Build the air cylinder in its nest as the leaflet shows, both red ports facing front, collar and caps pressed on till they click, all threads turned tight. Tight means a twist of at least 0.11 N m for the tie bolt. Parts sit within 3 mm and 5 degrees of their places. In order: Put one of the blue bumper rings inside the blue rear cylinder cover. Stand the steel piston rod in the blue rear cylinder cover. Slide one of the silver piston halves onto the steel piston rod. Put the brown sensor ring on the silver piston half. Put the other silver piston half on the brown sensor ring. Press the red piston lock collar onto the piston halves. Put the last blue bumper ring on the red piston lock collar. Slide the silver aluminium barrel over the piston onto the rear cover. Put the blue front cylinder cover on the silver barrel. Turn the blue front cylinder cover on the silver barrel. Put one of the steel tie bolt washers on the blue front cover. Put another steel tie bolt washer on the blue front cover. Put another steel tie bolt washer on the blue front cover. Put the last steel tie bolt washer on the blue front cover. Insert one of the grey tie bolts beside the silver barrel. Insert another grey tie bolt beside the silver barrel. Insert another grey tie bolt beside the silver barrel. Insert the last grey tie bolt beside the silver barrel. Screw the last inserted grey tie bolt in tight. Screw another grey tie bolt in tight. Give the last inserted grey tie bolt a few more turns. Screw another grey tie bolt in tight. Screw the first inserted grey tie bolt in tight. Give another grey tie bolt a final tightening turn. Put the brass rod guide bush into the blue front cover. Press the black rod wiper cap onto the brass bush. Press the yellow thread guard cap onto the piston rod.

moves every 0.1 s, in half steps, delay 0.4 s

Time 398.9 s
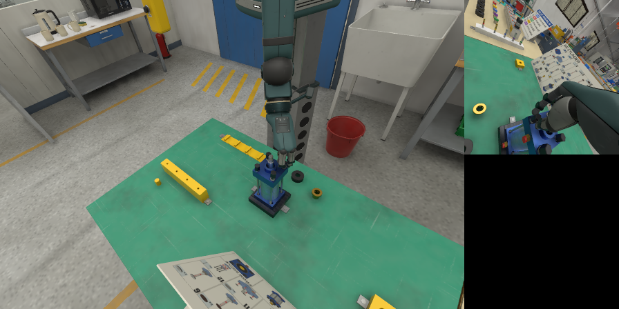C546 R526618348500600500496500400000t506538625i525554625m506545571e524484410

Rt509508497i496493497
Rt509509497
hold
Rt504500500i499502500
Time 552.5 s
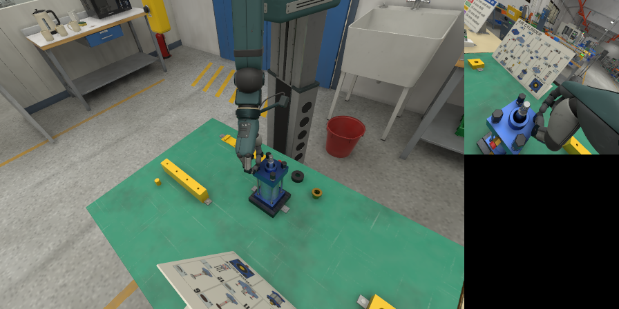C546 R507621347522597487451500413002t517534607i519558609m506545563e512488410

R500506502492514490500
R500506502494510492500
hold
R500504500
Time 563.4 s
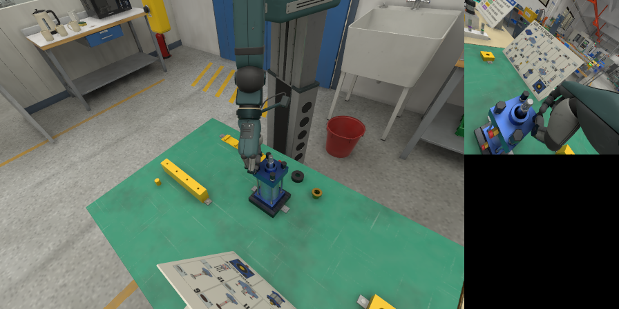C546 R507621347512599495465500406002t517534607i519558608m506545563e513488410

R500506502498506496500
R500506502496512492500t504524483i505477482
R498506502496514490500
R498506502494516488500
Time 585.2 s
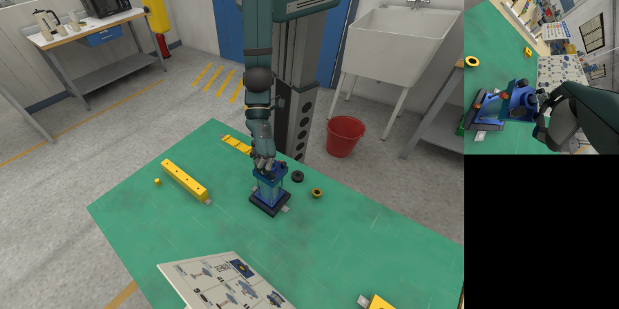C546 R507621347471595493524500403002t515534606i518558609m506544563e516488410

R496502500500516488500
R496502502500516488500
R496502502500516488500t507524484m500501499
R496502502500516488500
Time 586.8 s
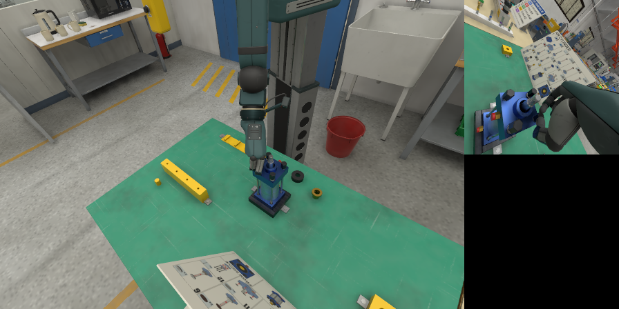C546 R508621347496600500489500401003t514534607i518558609m506545562e514488410

R492506504498518488500
R492506504498514490500
R492506504498510494500
hold
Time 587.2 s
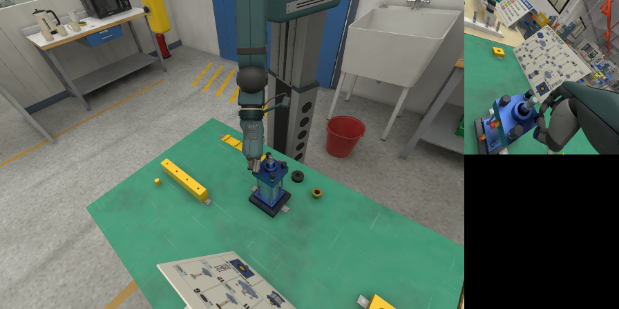C546 R508621347505600498477500403003t513534607i519559609m506545562e514488410

hold
R498500500500500500500t511525481
hold
R498500500
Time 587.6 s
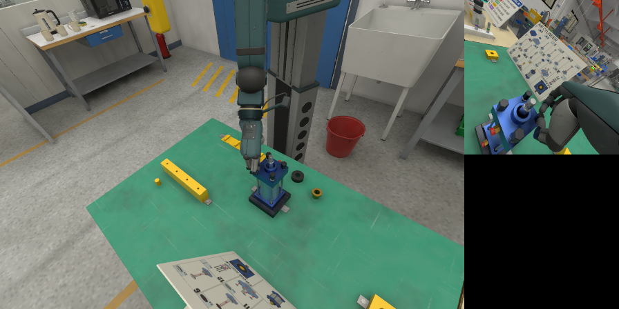C546 R508621347510599496470499405003t513534607i519559609m506545562e513488410

hold
R500500500500500500500
hold
hold
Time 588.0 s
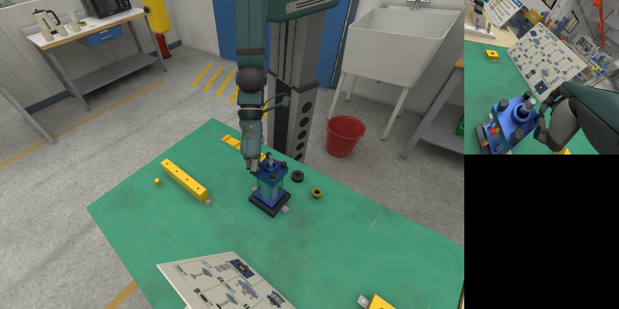C546 R508621347510599496470499405003t513534607i519559609m506545562e514488410

hold
Rt511525482i505477483
Rt506513493i502488493
Rt500499500i500499500
Rt500497500i500502500
Rt500495500i500505500
Rt501491500i499510499m500499503
R498500500t503495500i499507499m500498507
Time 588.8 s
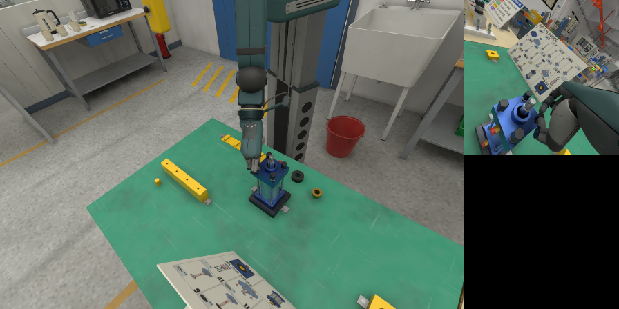C546 R508621347510599496471499404003t513534607i518559609m506545562e514487410

Ri499503499m500499508
R498500502t503501499i500500499m500499507
Rm500500505
Rm500500504
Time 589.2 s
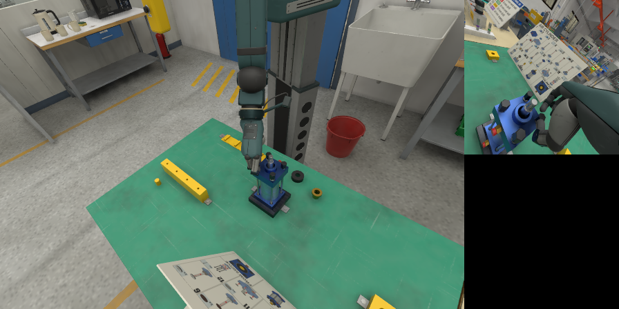C546 R508621347510599496470499405010t513529607i518563609m506545563e514488410

R500498500t501501500
hold
R502500500i500499500
R498492500500502498500
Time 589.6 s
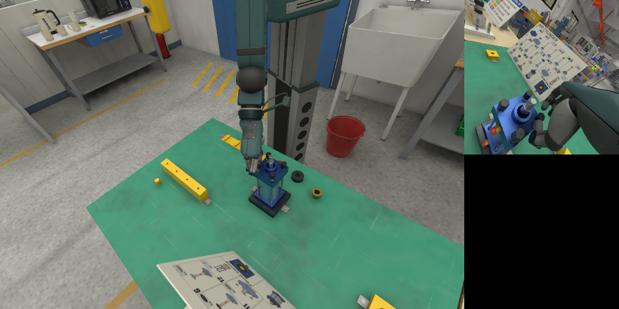C546 R508621347510599496470499405013t516527606i517566608m506543572e514488410

R494478502
R496456504502500500500
R504434504504496502500
R520430500506488504500
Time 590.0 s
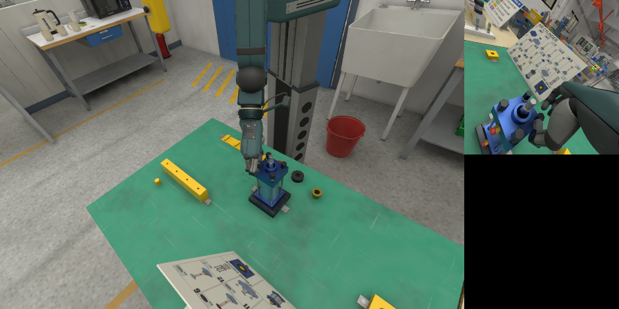C546 R508621347510599496470499405013t517527606i518566608m506543574e514488410

R540442498512478508500
R550466499514472510500
R550490499514470510500
R550512499514470512500
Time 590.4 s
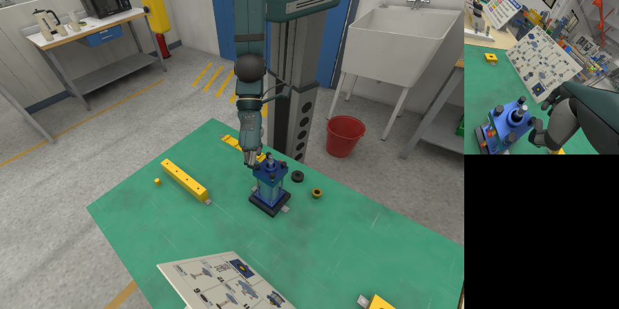C546 R508612348510600498470501405012t517528607i518566608m506543574e514480413

R546526499512470510500
R538532498508474510500
R530532498506482506500
R518524502504490504500
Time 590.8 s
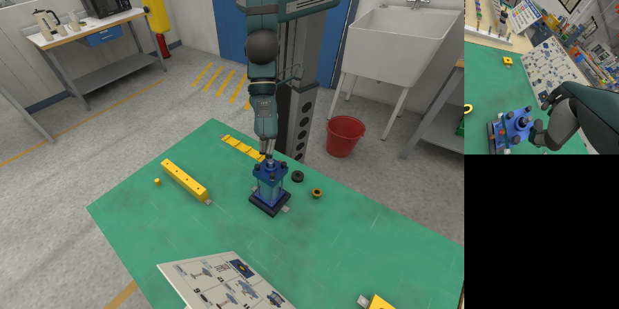C546 R517604348502600507489508401012t517528606i518566608m506543574e520473416

R508510500
hold
hold
R500502500500500500500
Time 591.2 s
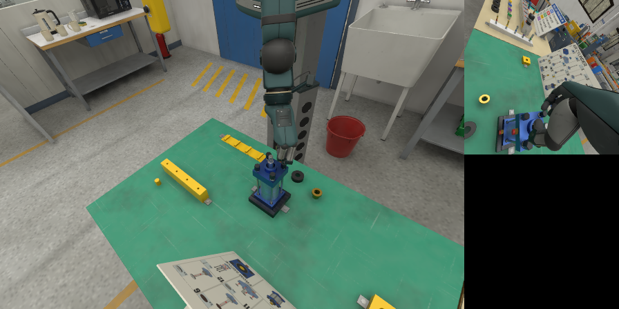C546 R524611348493599514506514401012t517528606i518566608m506543574e524478413

R500514500
R500530500500502500500
R500536500
R500536500500502500500
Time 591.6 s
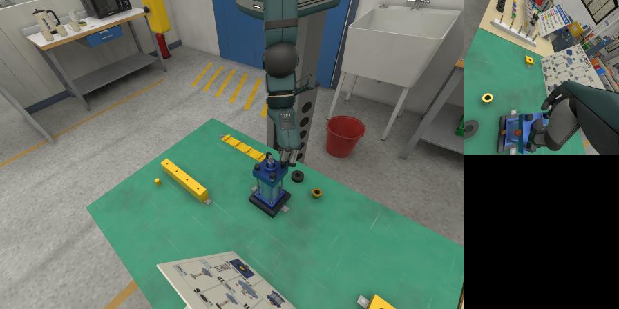C546 R525612348492599514508515401012t517528606i518566608m506543574e525479412

R500528500
R500518500
hold
R500502500
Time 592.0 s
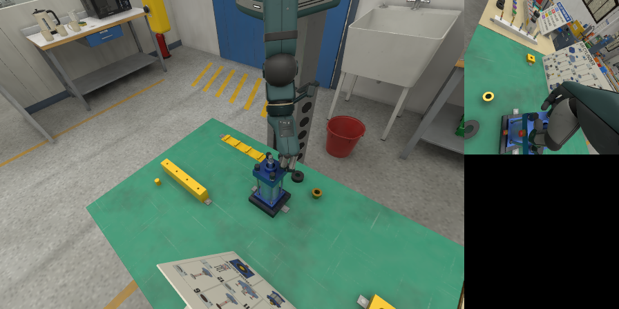C546 R525618348492599515508515401012t517528606i518566608m506543574e525483411

hold
hold
Rt500505500i500495500
hold
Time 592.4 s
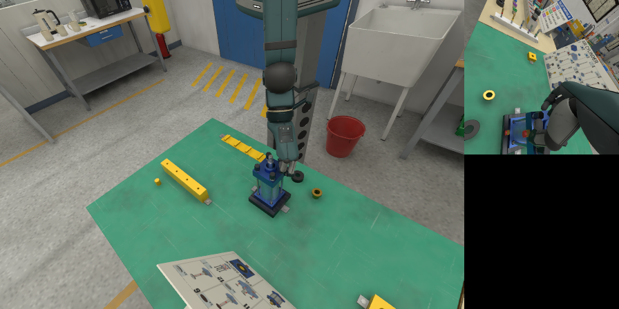C546 R525622348492599515507515401012t517528606i518566608m506543574e525487409

Ri500495500
Ri501495500
Rt501502500i501495500
Ri501495500
Rt501502498i501496498
R500500502500500500500t501512493i502488492m500500497
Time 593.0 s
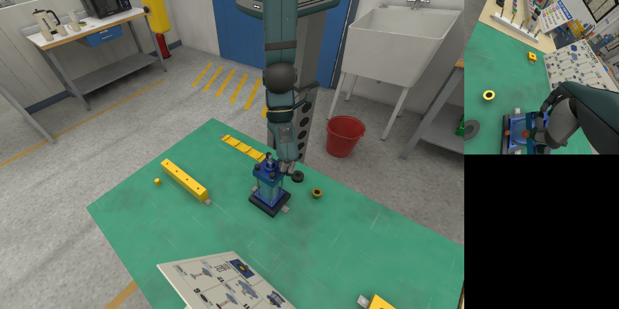C546 R525622348492599514507515401006t517532607i518561608m506543574e525487409

Rt502521487i504480485
Rt503523485i505478482m500500497
Rt503525484i506476481m500500497
Rm500500497
Rm500500497
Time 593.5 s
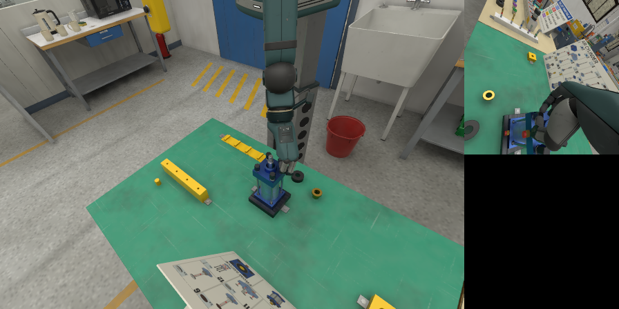C546 R525622348492599514507515401003t518533606i518558608m506543574e525487409

Ri506475481m500500497
hold
R500500500500502500500m500500497
R498500502500506496500
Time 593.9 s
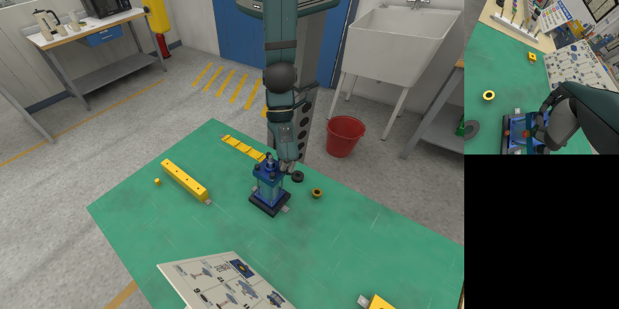C546 R525621348492599514507515401002t518534606i518558609m507544569e525487409

R498502502500512494500m500500497
R498502502500514492500
R498502502500516492500
R498502502498518492500i506475480m500501499
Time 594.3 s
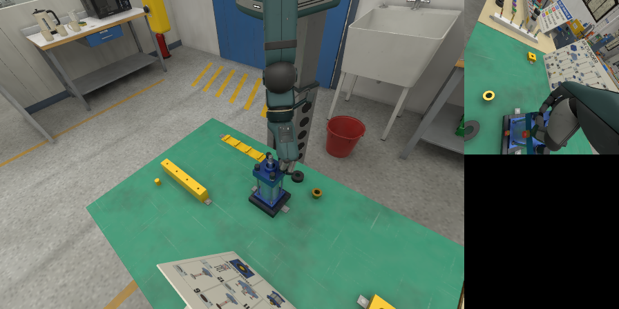C546 R525621348493599515506515401002t518534607i518558609m507544566e525487409

R496502502498518492500
R496502502500516492500
R496502502500518492500
R496502502498518490500
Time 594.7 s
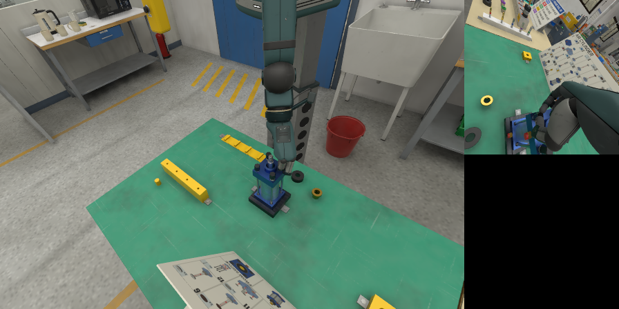C546 R526621348500599515497515401002t516534607i518558609m507544563e524487409

R496502502498518490500
R496502502498518490500
R496502504498518492500
R496502504498516492500
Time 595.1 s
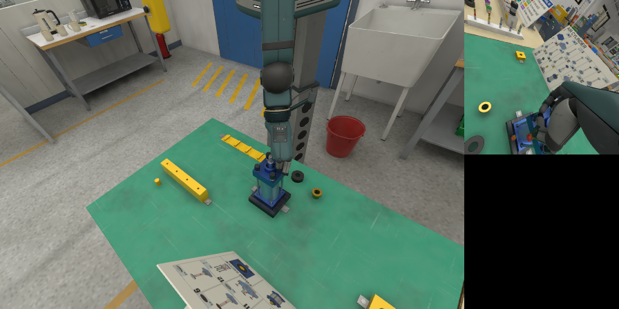C546 R526621348508599514485515402003t515534607i519558609m507545563e524487409

R496504504500514494500
R496504502500508496500
hold
hold
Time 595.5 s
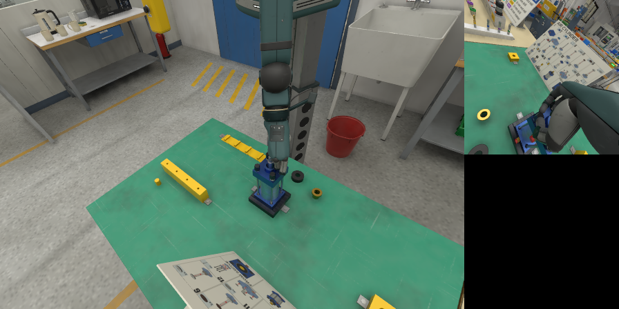C546 R526621348516598510475514404003t514534607i519558609m507545563e523487409

R500500500500500500500t508525482
hold
hold
hold
R500500500500500500500
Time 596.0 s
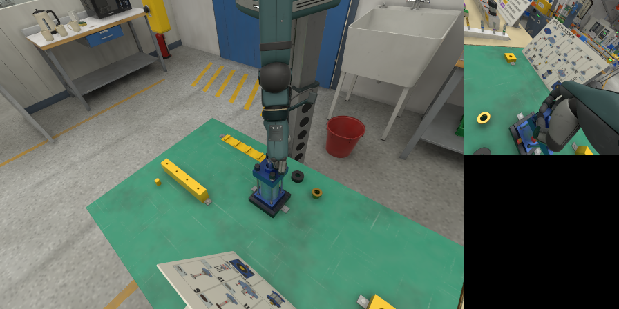C546 R526621348518598510471515405003t513534608i519558609m507545563e523487409

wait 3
Rt507519489i504481487
Rt502506497i501494497
Rt500499500i500501500
Rt500496500i500504500
Rt500494501i499507500m500500501
Rt502491501i499509499m500499505
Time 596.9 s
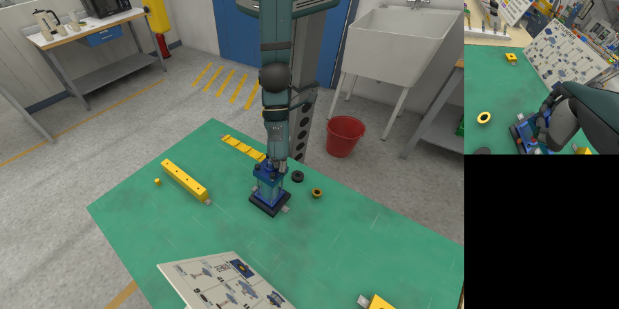C546 R526621348518598510472515405003t513534608i519558609m507545563e523487409

Rt503496499i499505499m500500506
Rt503500499m500500506
Ri500500499m500500506
Rt502502499m500499505
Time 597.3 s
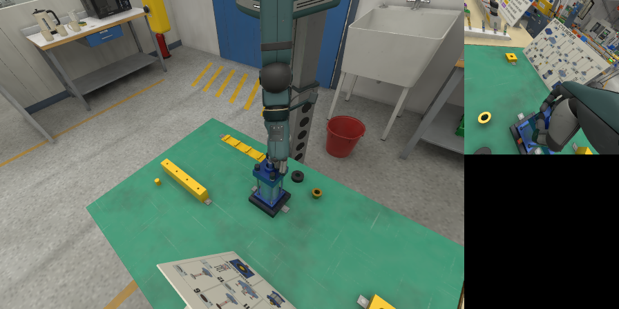C546 R527621348518598510472515405010t513529608i518563609m507545563e523487409

hold
Rm500500502
hold
R500496502
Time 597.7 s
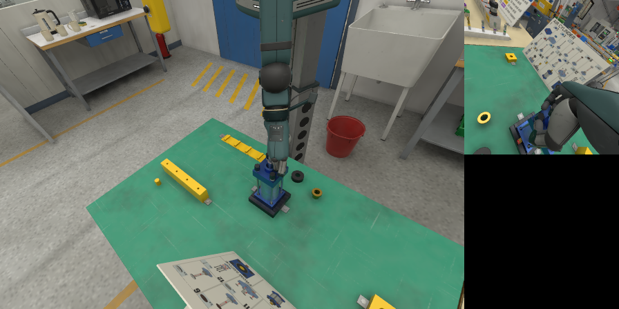C546 R526621348518598510472515405013t516527607i517567608m507544571e523487409

R498482502500502500500
R496466504
R500446510500500500500
R508432524498494502500
R521442550496482508500
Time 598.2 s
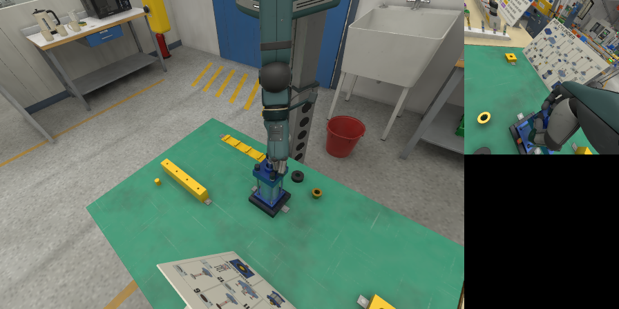C546 R526621348518598510472515405012t518528606i518567608m507544574e523486409

R533464576494474512500
R541490588492470512500
R543508592492470512500
R543518590492472512500
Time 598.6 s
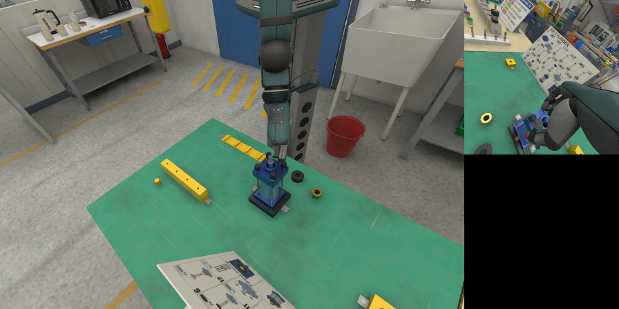C546 R527609352517598509474513404012t518528606i518567608m507544574e523476414

R539520584492474510500
R531518566494480508500
R524514544496486504500
R514508522498494502500
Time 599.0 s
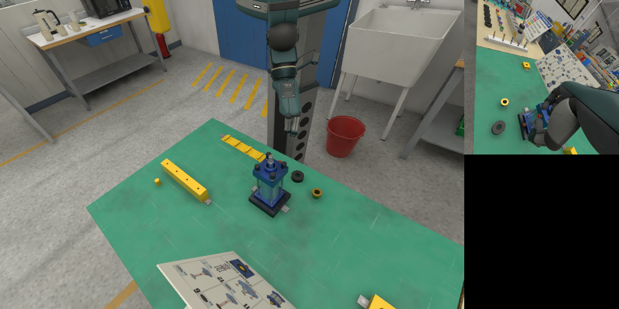C546 R534607371506600504494505400012t518528606i518567608m507544574e528468418

hold
R502500502500500500500
hold
B500500499
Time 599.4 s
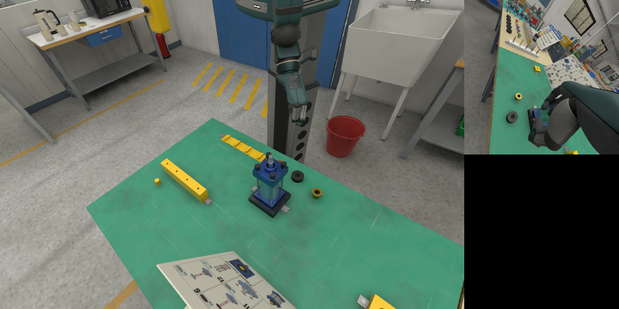C546 R539610382500600500507500400012t518528606i518567608m507544574e533470418

B500500495
B500500487
B500500477
R498498500 B500500468
B500500460
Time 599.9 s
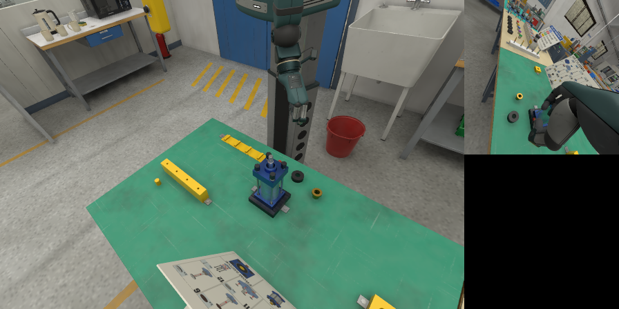C546 R540610383500600500508500400012t518528606i518567608m507544574e533470417

R498500500 B500500453
B500500446
B500500439
B500500433
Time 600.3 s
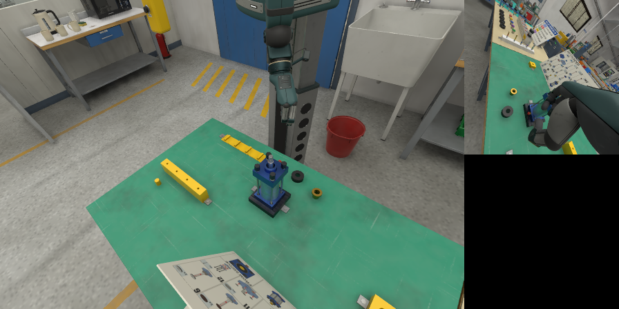C546 R531610384500600500500500400012t518528606i518567608m507544574e528470418

R498500502 B500500428
B500500424
B500500421
B500500419
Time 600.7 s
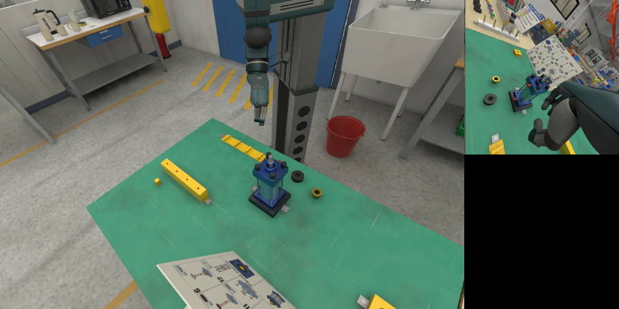C546 R512610387500600500483500401012t518528606i518567608m507544574e516470421

B500500417
B500500417
B500500418
B500500419
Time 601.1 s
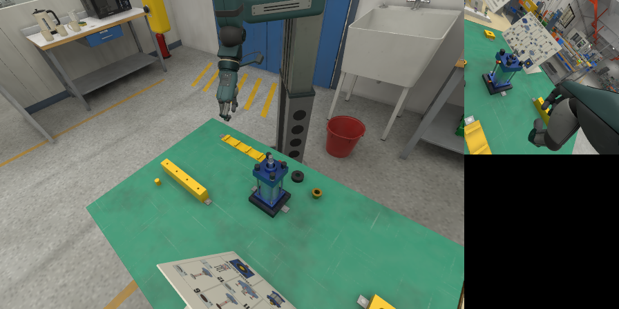C546 R490610395500600500464500407012t518528606i518567608m507544574e499470429

B500500423
B500500427
B500500431
B500500436
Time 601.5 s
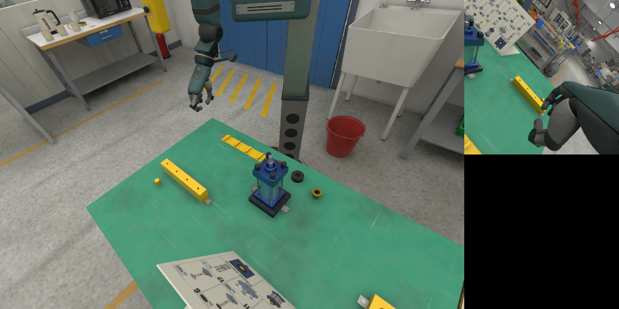C546 R467610411500600500442500419012t518528606i518567608m507544574e484470441

B500500442
B500500449
B500500457
B500500465
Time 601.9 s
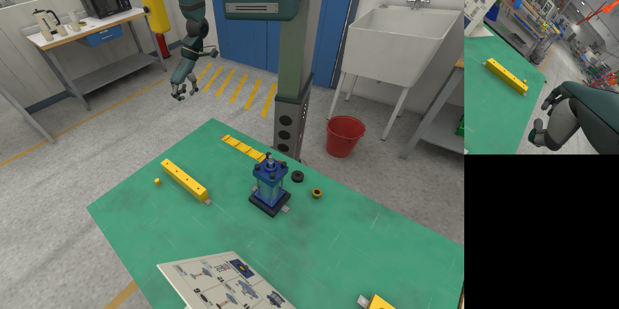C546 R449610429500600500425500434012t518528606i518567608m507544574e473470455

R500500498 B500500473
B500500482
R502500498 B500500491
B498500498
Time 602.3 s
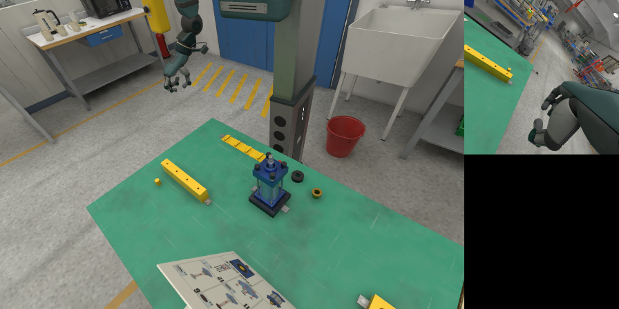C546 R439610446500600500415500447012t518528606i518567608m507544574e467470466

B494500500
B488500500
R502498500 B481500499
B475500499
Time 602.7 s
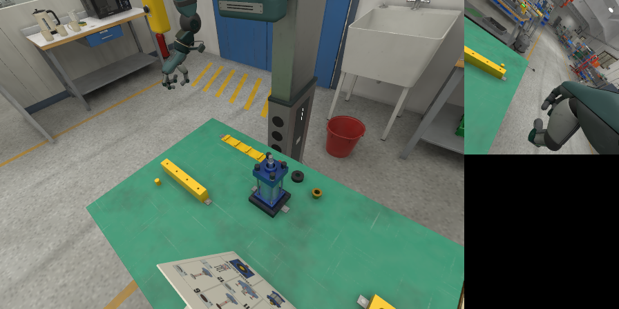C546 R437611450500600500413500451012t518528606i518567608m507544574e465470470

B469500499
B463500498
B458500497
B453500497
